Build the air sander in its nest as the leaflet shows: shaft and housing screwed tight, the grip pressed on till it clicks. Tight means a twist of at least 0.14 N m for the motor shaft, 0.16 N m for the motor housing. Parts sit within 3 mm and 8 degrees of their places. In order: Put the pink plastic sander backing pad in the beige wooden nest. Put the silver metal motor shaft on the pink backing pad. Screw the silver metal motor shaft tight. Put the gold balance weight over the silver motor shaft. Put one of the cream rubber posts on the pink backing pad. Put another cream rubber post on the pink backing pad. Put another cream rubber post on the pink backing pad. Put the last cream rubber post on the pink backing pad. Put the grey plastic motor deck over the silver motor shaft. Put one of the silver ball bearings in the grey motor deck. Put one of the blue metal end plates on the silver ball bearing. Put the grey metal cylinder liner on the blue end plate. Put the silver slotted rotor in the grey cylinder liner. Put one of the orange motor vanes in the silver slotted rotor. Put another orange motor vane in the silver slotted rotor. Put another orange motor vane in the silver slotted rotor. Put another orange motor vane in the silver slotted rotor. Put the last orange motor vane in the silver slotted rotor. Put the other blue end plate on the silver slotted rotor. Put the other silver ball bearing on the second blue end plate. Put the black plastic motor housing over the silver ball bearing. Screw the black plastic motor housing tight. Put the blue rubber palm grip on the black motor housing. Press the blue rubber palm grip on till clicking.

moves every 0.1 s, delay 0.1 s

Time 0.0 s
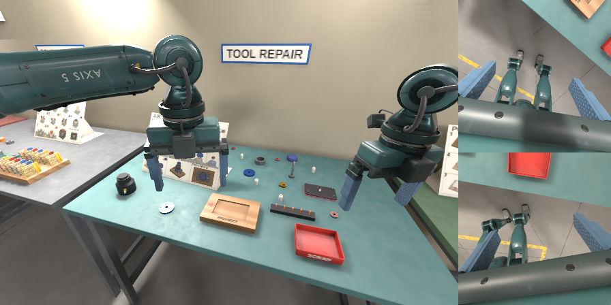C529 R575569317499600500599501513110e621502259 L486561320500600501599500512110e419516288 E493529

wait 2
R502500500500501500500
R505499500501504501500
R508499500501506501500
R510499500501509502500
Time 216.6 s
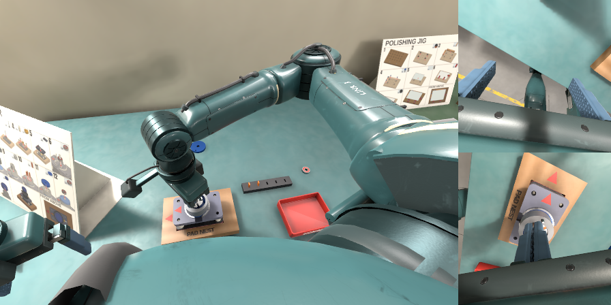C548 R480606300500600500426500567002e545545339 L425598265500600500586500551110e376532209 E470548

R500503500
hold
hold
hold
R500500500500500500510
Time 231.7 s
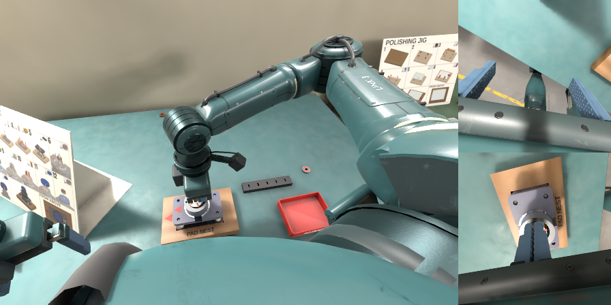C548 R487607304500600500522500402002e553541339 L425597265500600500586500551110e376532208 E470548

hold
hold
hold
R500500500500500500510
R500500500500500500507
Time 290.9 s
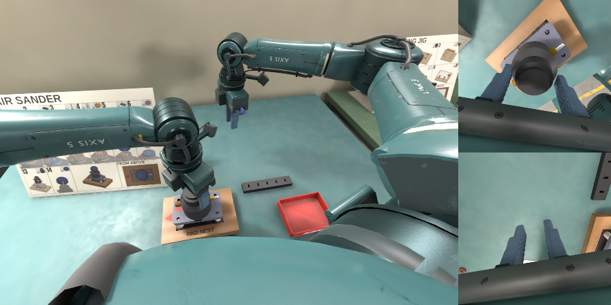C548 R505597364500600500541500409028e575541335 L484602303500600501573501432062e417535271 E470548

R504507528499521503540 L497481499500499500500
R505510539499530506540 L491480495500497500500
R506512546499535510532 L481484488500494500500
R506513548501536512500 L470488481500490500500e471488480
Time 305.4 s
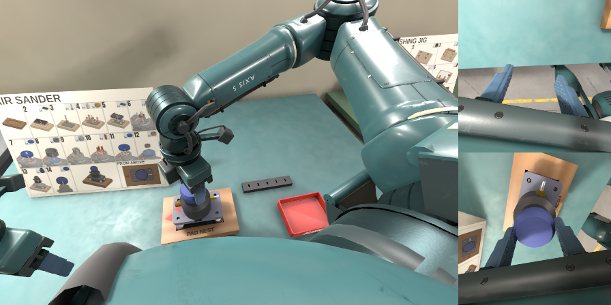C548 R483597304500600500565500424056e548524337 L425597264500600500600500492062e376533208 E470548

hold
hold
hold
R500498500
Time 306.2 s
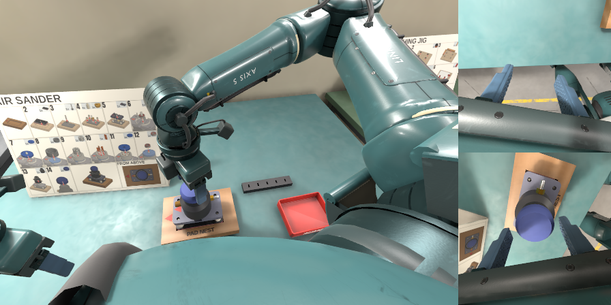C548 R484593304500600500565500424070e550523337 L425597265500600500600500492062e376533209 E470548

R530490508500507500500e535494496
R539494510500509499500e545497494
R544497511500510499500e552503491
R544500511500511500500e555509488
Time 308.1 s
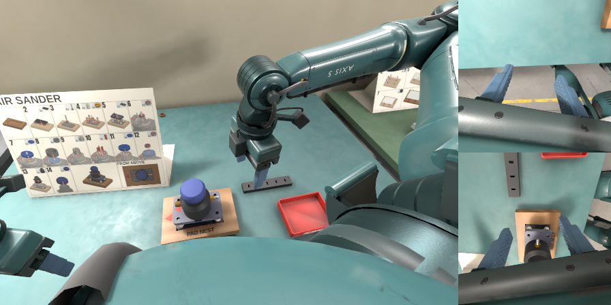C548 R516591313500600500543500410070e589526328 L425597265500600500600500492062e376533209 E470548

done
